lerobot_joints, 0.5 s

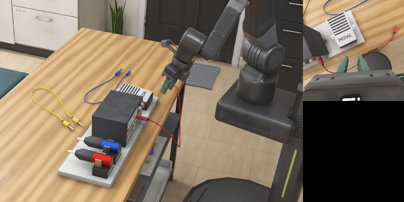R joints -64 26 123 -40 30 106, 321 260 111, 34 -4 -94, -12 -99 -1, 32. Torso joints 466. Base. Camera -295 1635 962, 38 -77 -52, -87 -48 8
{"j1.pos": -64.1, "j2.pos": 26.0, "j3.pos": 123.3, "j4.pos": -40.3, "j5.pos": 29.7, "j6.pos": 106.4, "grip.pos": 30, "t1.pos": 466.3, "forward.pos": 0.0, "left.pos": 0.0, "turn_left.pos": 0.0}

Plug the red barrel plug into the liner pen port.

{"j1.pos": -42.1, "j2.pos": 23.8, "j3.pos": 130.5, "j4.pos": -46.3, "j5.pos": 26.3, "j6.pos": 112.6, "grip.pos": 30, "t1.pos": 466.3, "forward.pos": 0.0, "left.pos": 0.0, "turn_left.pos": 0.0}
